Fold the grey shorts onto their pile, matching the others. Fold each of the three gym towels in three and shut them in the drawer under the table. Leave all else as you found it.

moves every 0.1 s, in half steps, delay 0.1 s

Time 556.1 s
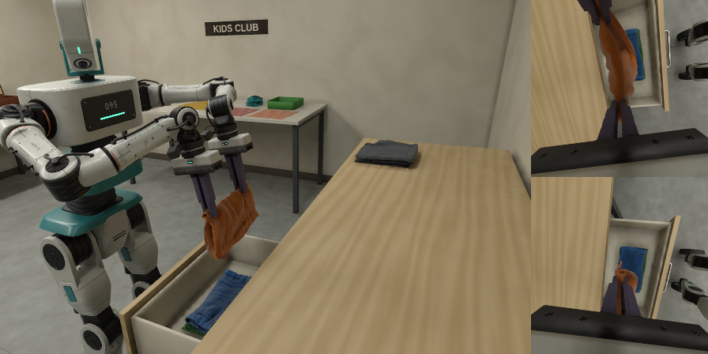C521 R456612476519598492413521544008e384568441 L474612517519598492412521544008e455546597

hold
hold
hold
hold
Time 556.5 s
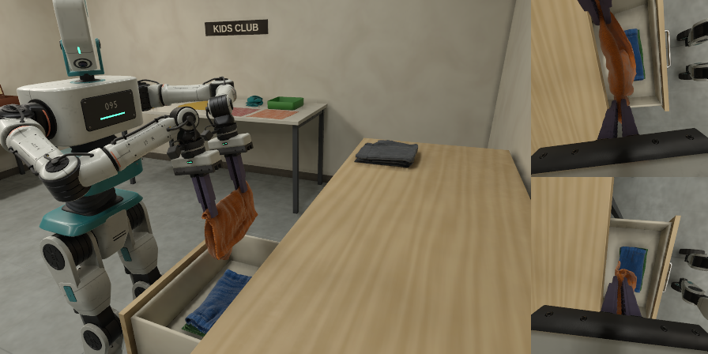C521 R456612476519598492413521544008e384568441 L474612517519598492412521544008e455546597

hold
hold
hold
hold
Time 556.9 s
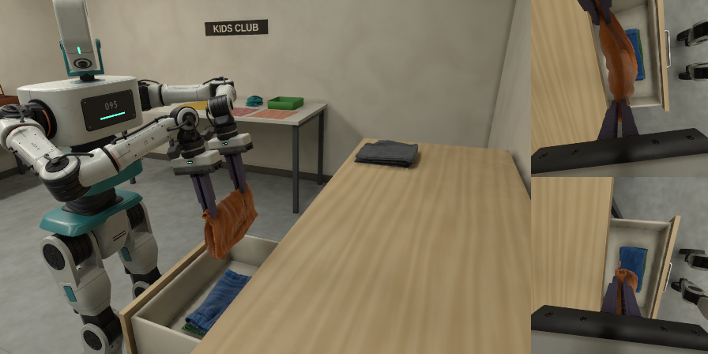C521 R456612476519598492413521544008e384568441 L474612517519598492412521544008e455546597

hold
hold
hold
R497488499 L500488500
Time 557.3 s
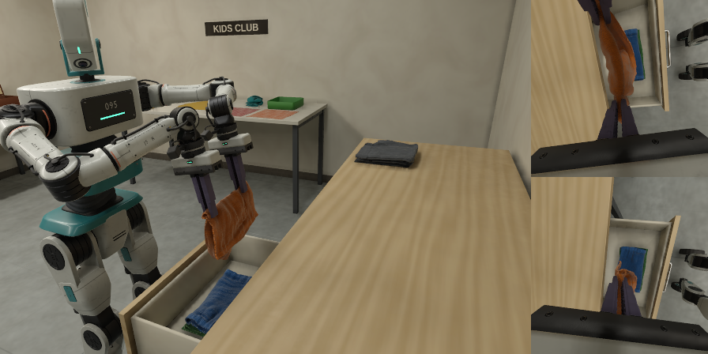C521 R456612476519598492413521544008e384568441 L474612517519598492412521544008e455546597

R496476495498500501500e502478495 L497476499498500501500
R493466494e499462487 L494466496
R492464495501500502500e498466488 L492464495501500502500
R491464493e498466490 L491464493
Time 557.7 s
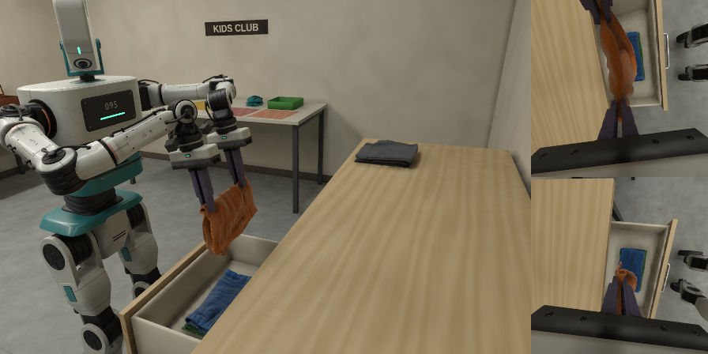C521 R455606475519598491412521543008e384564440 L473606516519598491412521543008e455544597

R488466492e495462487 L490464491
R486468491501502502500e489460483 L486468491501502502500
R486472491e487464484 L485472489
R485476489501502502500e485474484 L485476489501502502500
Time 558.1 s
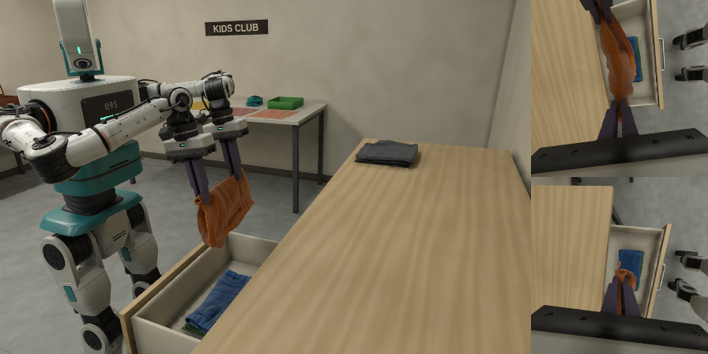C521 R452598473517598492412519544008e382554436 L470598514517598492412519544008e455539594

R482480488 L485480489
R480484488501502502500 L484484487501502502500
R483488489e486484486 L484488487
R486492491501502502500e486480486 L486492491
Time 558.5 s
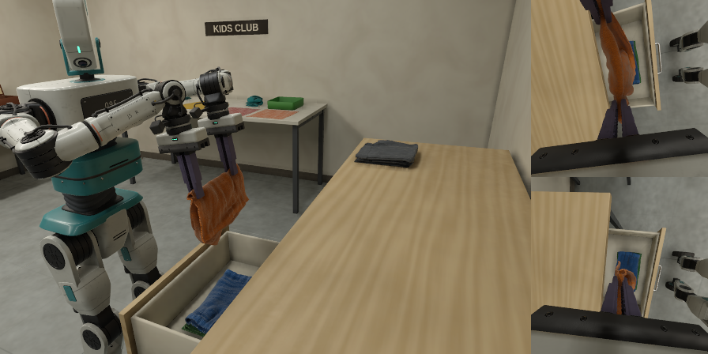C521 R448595471517598492412518545008e379550433 L467595511516598492412518545008e454537591

R486494492e487486490 L486496492
R492498497501500502500e494494496
R497500499e497500497 L497500499
Re499500498 L500500500501500502500
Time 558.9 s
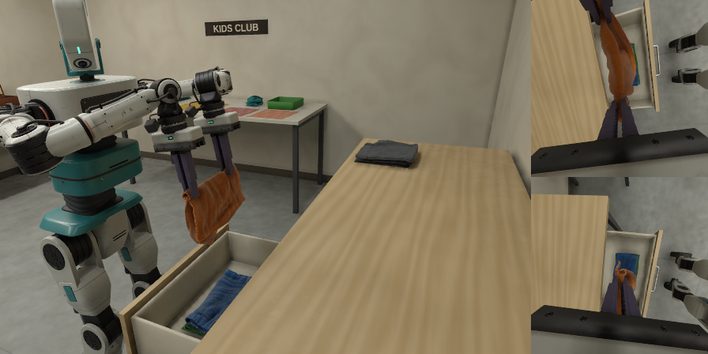C521 R446594470516598492412517545008e377549432 L465594510516598492412518545008e454537590

hold
hold
hold
hold
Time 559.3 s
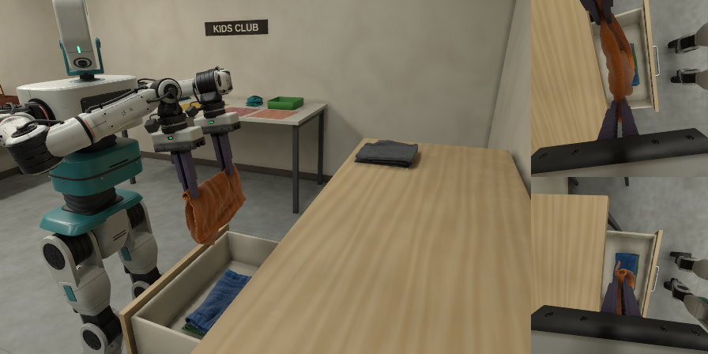C521 R446594470516598492412517545008e377549432 L465594510515599492412517545008e454537590

hold
hold
hold
hold
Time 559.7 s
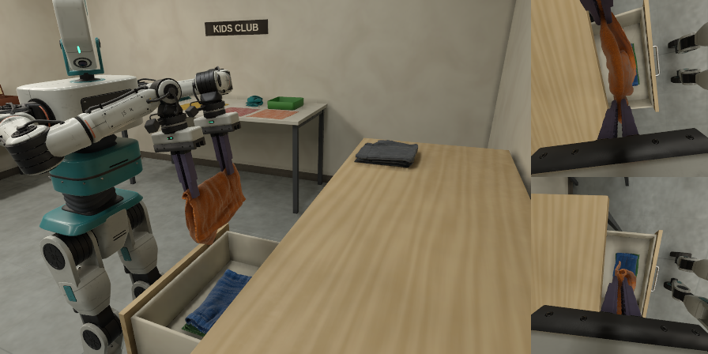C521 R446594470516598492412517545008e377549432 L465594510515599492412517545008e454537590

hold
hold
hold
hold
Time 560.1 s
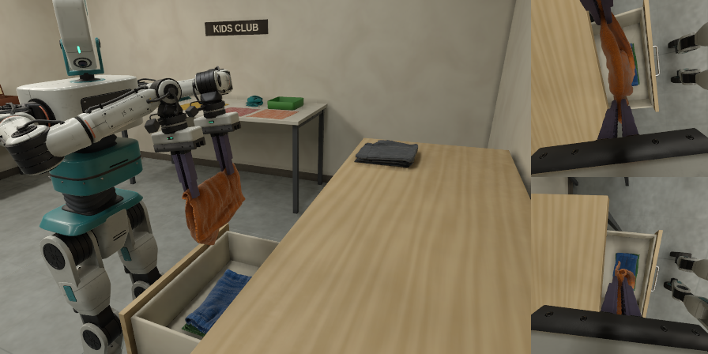C521 R446594470516598492412517545008e377549432 L465594510515598492412517545008e454537590

hold
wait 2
R501490502499500498500 L501490504501502497500
R500480506499500496500 L501480508500502496500
R502472510498500494500 L502472510498500494500
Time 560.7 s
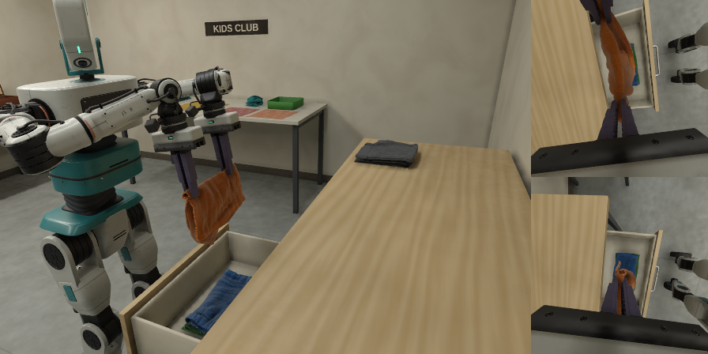C521 R446593470516598492412518545008e377548432 L465593511516598493413518545008e454536590

R502468512498500494500 L502470512498500494500
R503466514498500494500e501468504 L501466514498500494500
R501464514497500493500e499460503 L501462514497500493500
R501460514497500493500e500464504 L501458514497500493500
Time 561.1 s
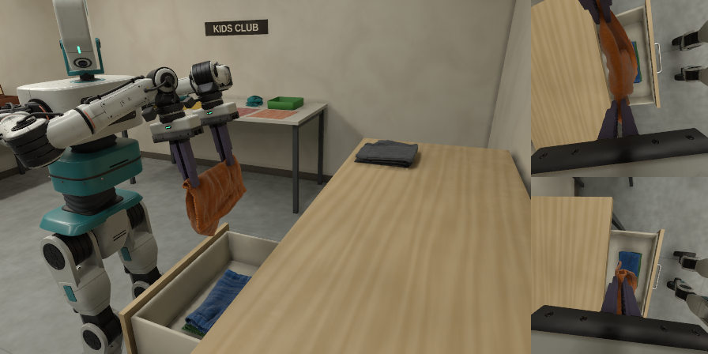C521 R447586473521597490413523544008e378542433 L466586514521597491413523545008e454532595

R503458514497500493500 L501458514497500493500
R503460514497500493500 L501460514497500493500
R503460514497500493500e501466508 L503460514495500493500
R503464514497500493500e497456508 L501464513495500493500
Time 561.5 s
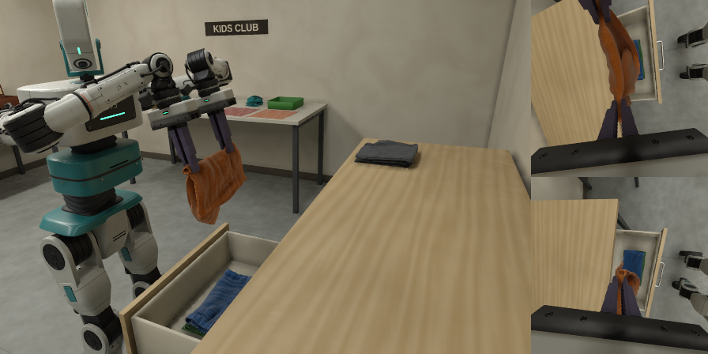C521 R447577476526596488415529543008e378535435 L466577517527596488415529544008e453528599

R502466512498500494500 L501468513498500494500
R502472510498500494500 L502474510498500494500
R501478508498500494500 L503478507
L502486506499498498500
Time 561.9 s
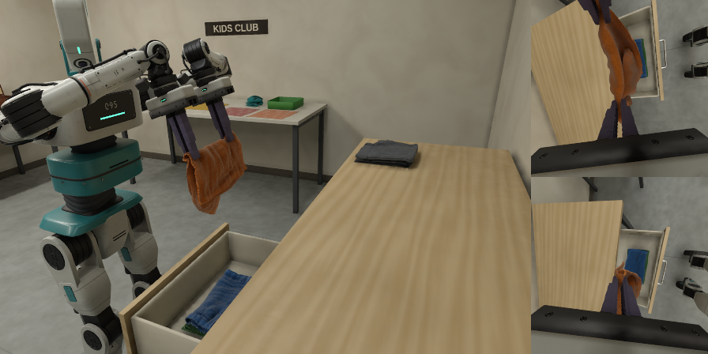C521 R448570478530594486416533543008e378530436 L466570519530594486416534543008e452526601

R501496502
L500500500499500498500
hold
hold
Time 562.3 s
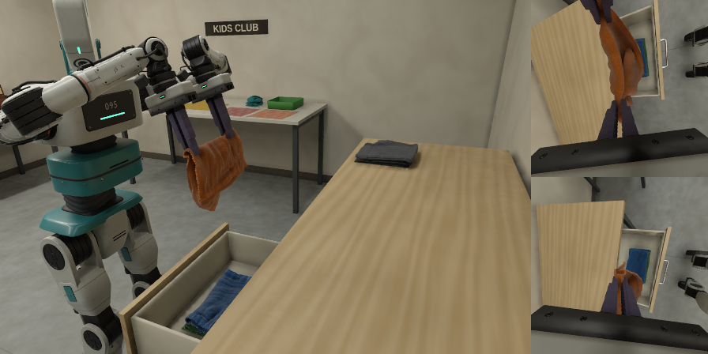C521 R448569479531594486416534542008e378530436 L466569520531594486416534542008e452525602

hold
hold
B500500501
B500500506
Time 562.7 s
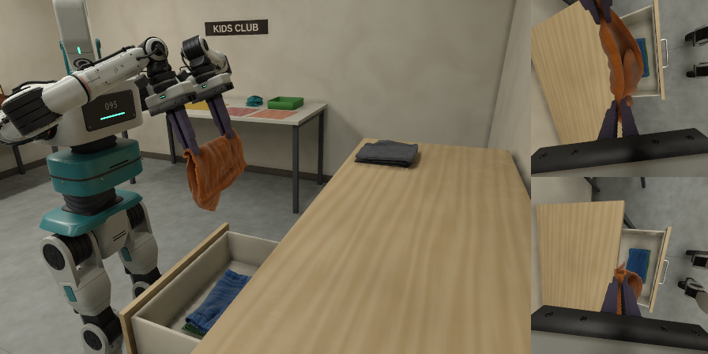C521 R448569479531594486416534542008e378530436 L467569520531594486416534542008e452525602

B500500513
R500500500 L500500500 B500500521
R501500502 B500500529
L501500502 B500500537
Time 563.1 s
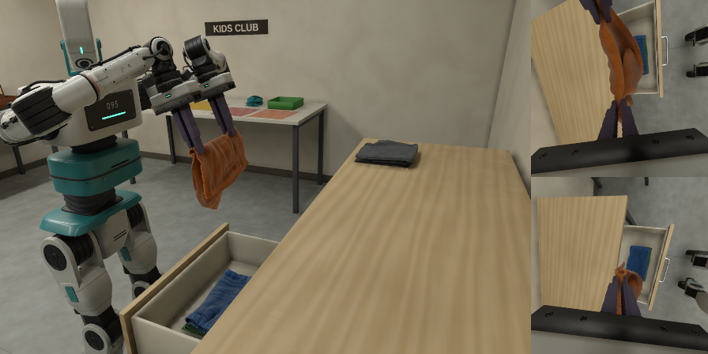C521 R451569484532594488414534538008e382530437 L468569526532594487414534538008e450525606

B500500544
B500500550
B500500556
B500500562
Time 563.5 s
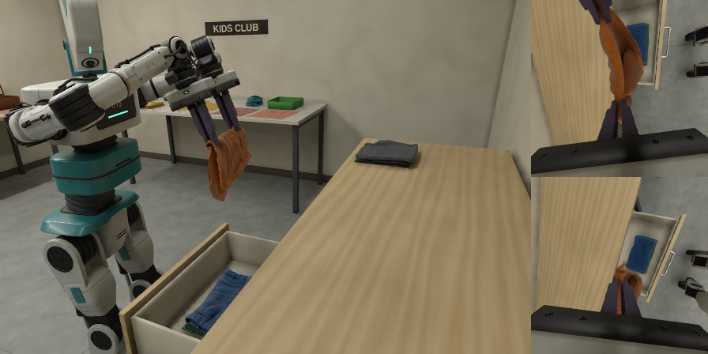C521 R461569503533594493409534524008e402530446 L471569547534594492409535524008e439525624

R501500502 L499500503500498500500 B500500567
R501500502498498501500 B500500571
B500500575
B500500578
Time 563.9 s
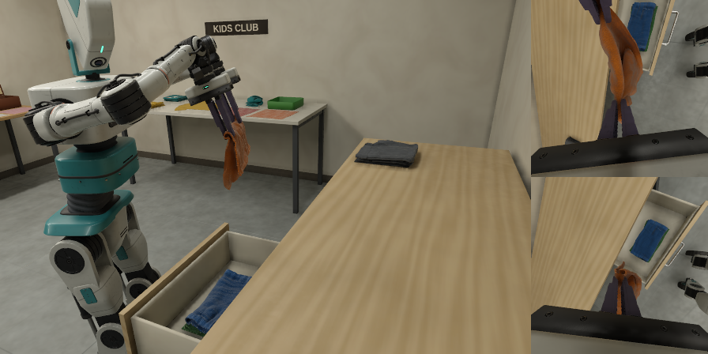C521 R469569530534594500406534503008e423530462 L469569575535594500406535504008e422525643

R498498501 B500500580
B500500582
B500500583
R500500500 B500500582
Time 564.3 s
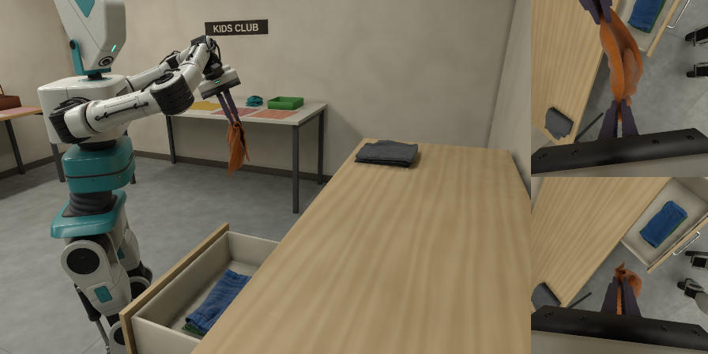C521 R470569562533594508408534480008e443530485 L459569605534594508408535480008e397525660

B500500581
B500500580
B500500579
B500500576
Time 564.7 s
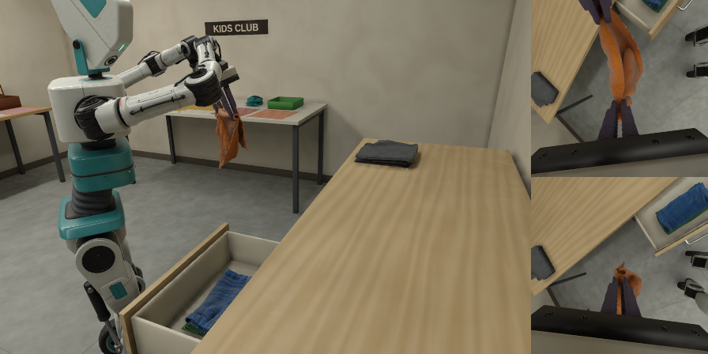C521 R466569589531594515415534461008e454530505 L445569629531594515415535461008e376525669

B500500571
B500500567
B500500562
B500500557
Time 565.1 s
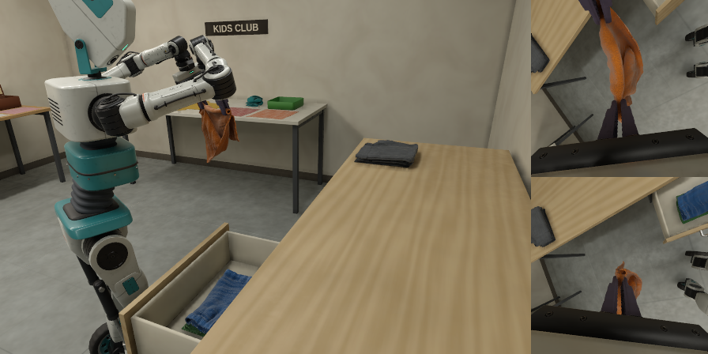C521 R455569615527594521425534443008e461530531 L426569650527594522425535444008e349525673

B500500550
L502500499 B500500544
R501500497 B500500537
B500500530
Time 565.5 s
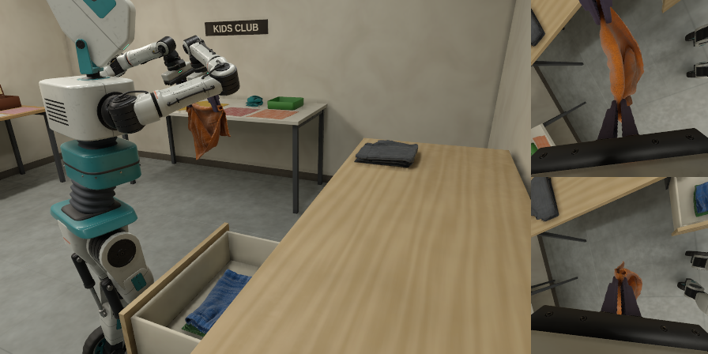C521 R443569632523594525435534432008e463530553 L410569662523594526435535432008e327525672

B500500522
R502500499 L502498499 B500500514
B500500506
B504500501
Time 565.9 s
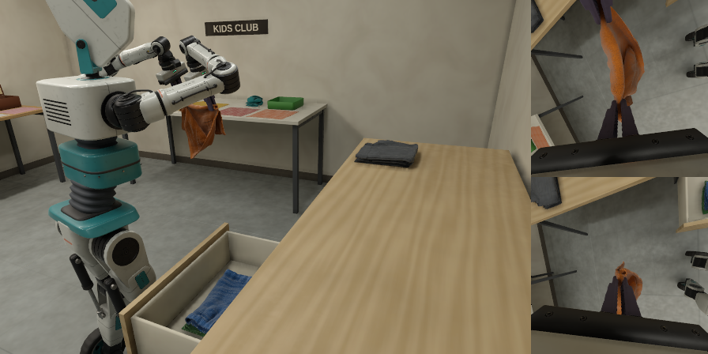C521 R440569637522594526438534429008e463530559 L405569665522594527438535429008e322525672

B514500500
B526500500
L504504505498500501500 B537500500
R503502503 L503504503 B546500500
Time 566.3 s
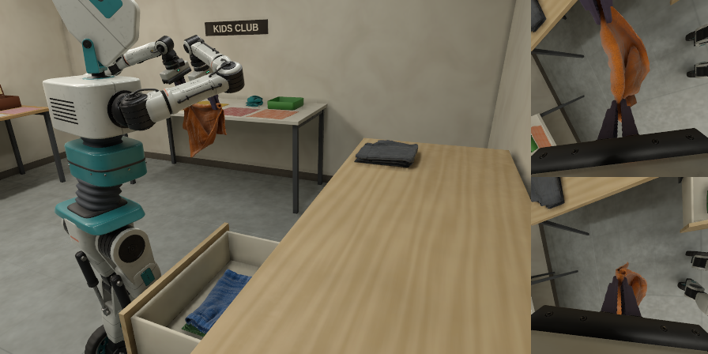C521 R446569644522594526438534429008e470530566 L411569673522594527438535430008e328525679

B553500500
B559500501
R501502502500500500500 B563500501
B565500500
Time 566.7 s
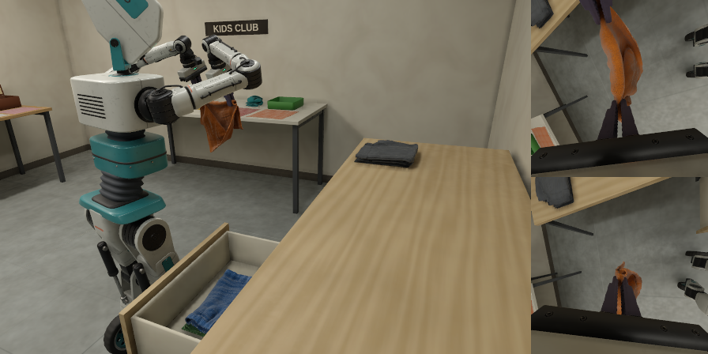C521 R462569664522594526438534429008e486530586 L427569692522594527438534429008e344525699

B565500500
B563500501
B558500501
B551500500
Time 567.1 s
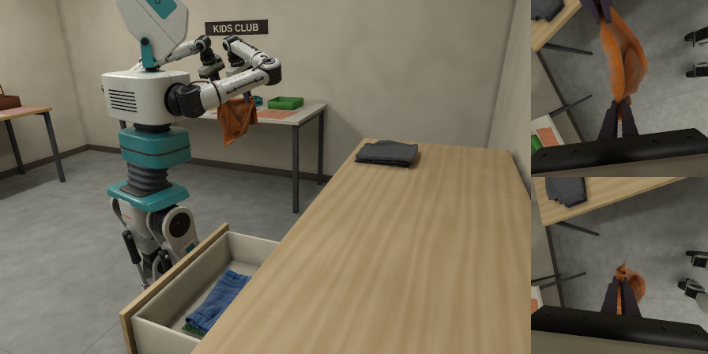C521 R477569683522594526438534429008e499530603 L442569712522594526438534429008e357525715

B543500500
B534500500
B524500500
B513500500
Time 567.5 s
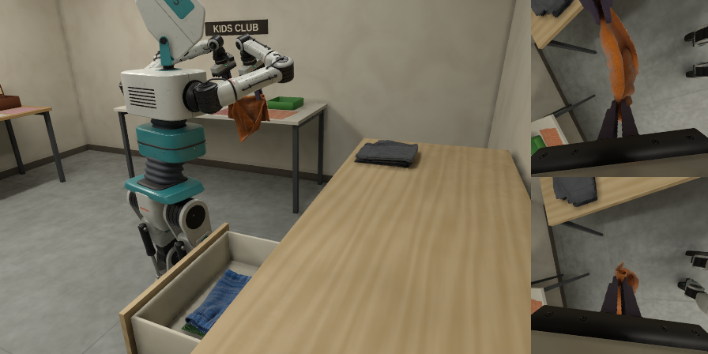C521 R489570698522594526438534429008e513530620 L454570726522594526438534429008e371525733

B504500498
B502500493
B506500486
B511500478
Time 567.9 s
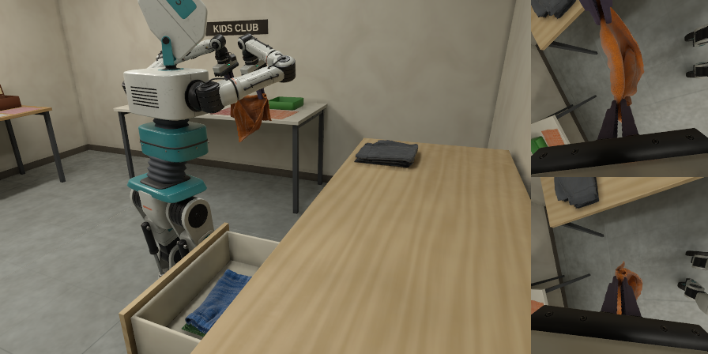C521 R491569697522594526437534430008e514530620 L456569726522594526437535430008e373525734

R504502500 B515500469
L502500499 B518499462
B521499456
R502500499 B524499449
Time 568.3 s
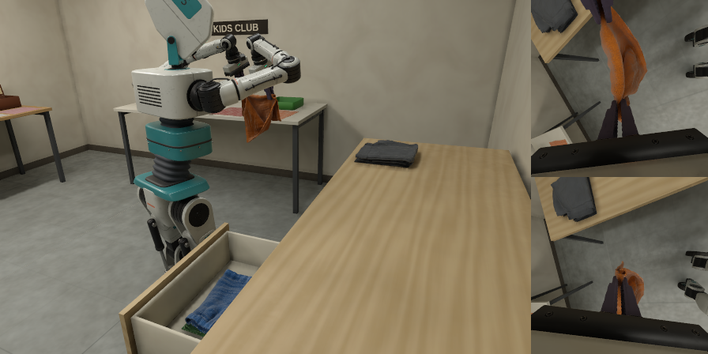C521 R505569691525594523430534438008e519530611 L475569724525594523430534438008e393525741

B526499443
L503500501500502500500 B528498438
R501500497500502500500 B531498433
L501500497 B533498428
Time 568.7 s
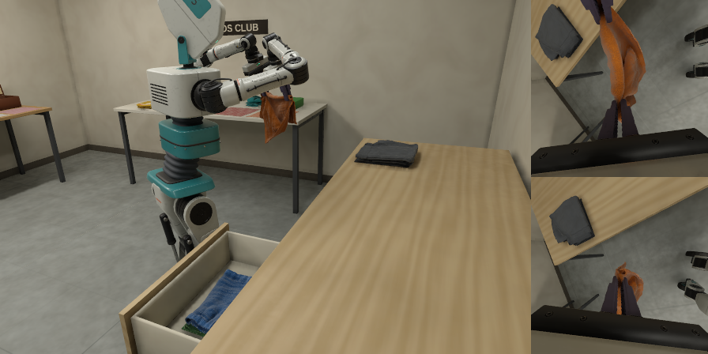C521 R524569679529594519421534450008e523530600 L499569717529594519420534450008e416525746

B534498425
B536497422
B537497420
B537497418
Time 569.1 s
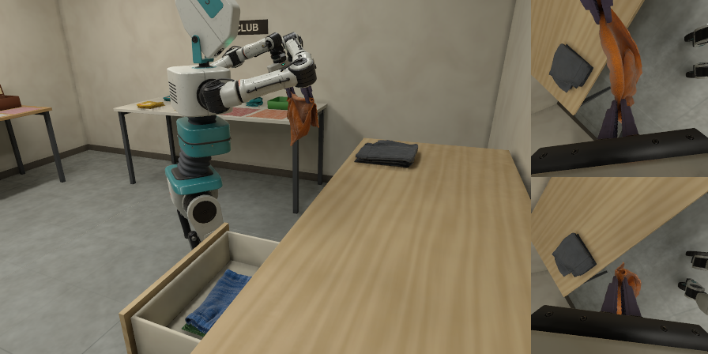C521 R546569658532594512411534470008e528530581 L530569700532594512411534470008e456525748

B537497417
B538497417
B538497418
B537498420
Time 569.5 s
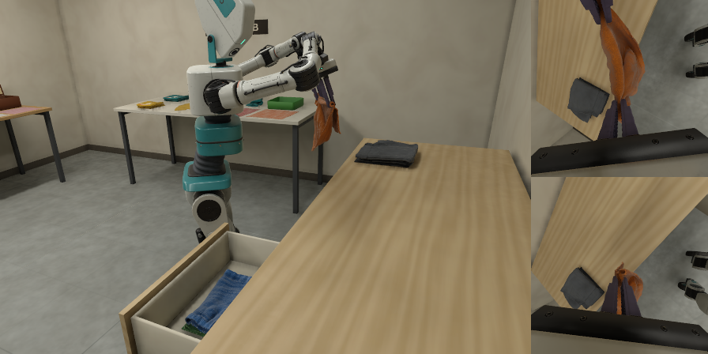C521 R564569629534594503406534493008e527530560 L559569674534594503406534493008e500525739

B536498422
B534498425
B532497428
B531498432
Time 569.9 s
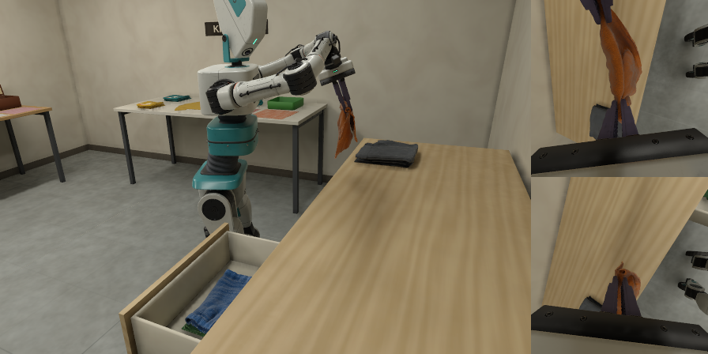C521 R575569596534594494408534518008e519530536 L582569640534594494408534518008e545525715

B529498437
B526499443
B523499449
B521499456
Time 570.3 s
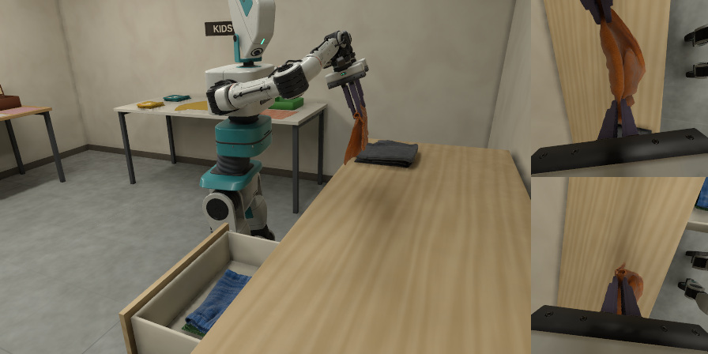C521 R577569572532594488412534534008e512530523 L591569614532594489412534534008e569525695

B518499462
R501500502 L501500502 B514500469
B510500477
B507500485
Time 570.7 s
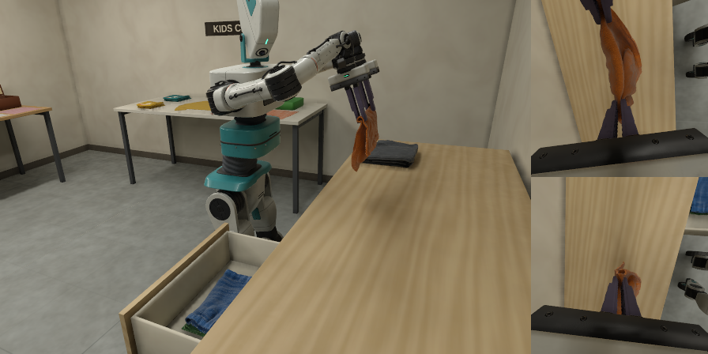C521 R576569559531594485416534542008e507530517 L595569600531594486416534542008e580525682

R501498502 L499500503 B504500492
L501500502
hold
hold
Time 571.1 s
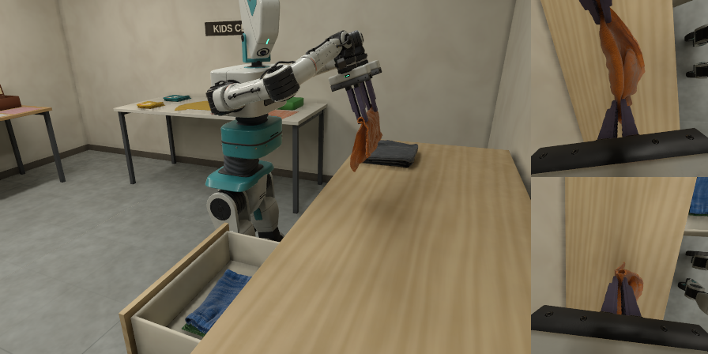C521 R576569557531594485417534543008e506530516 L595569598531594485417534544008e582526680

hold
hold
hold
hold
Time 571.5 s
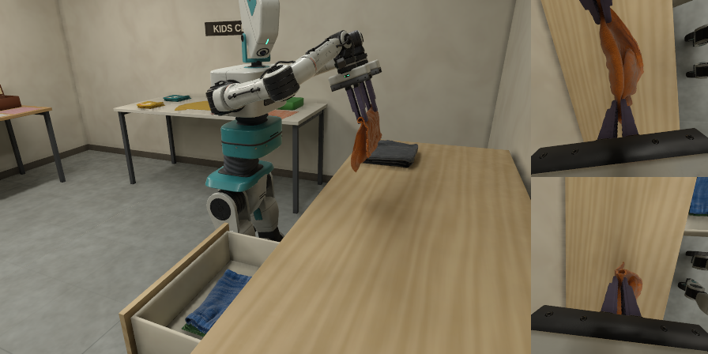C521 R576569557531594485417534543008e506530516 L595569598531594485417534544008e582526680

hold
hold
hold
hold
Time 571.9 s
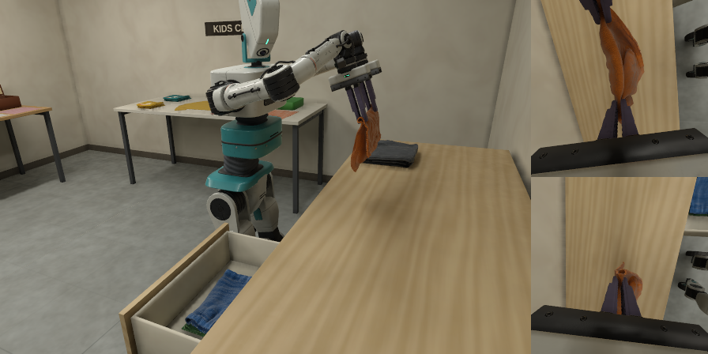C521 R576569557531594485417534543008e506530516 L595569598531594485417534544008e582526680

hold
hold
hold
hold
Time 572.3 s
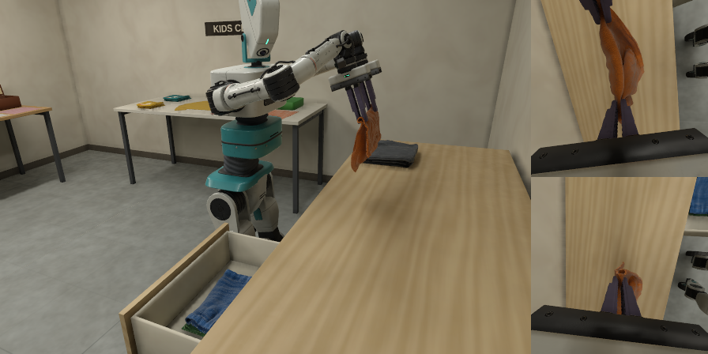C521 R576569557531594485417534543008e506530516 L595569598531594485417534544008e582526680

hold
hold
hold
hold
